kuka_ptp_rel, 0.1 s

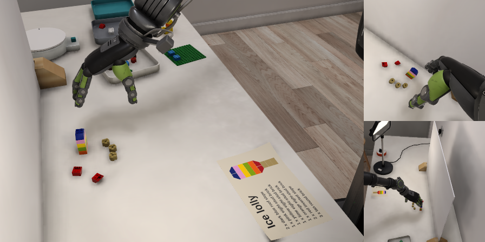R joints 129 17 29 87 94 27 -109, 623 -66 104, 5 5 -100, 100 -2 5, 83, tips 16 -2 113, 25 100 110, 6 102 114, -11 102 110, -29 96 92. Torso joints 672. Camera 581 559 520, -13 -78 -61, -98 18 -1

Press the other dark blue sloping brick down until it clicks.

END
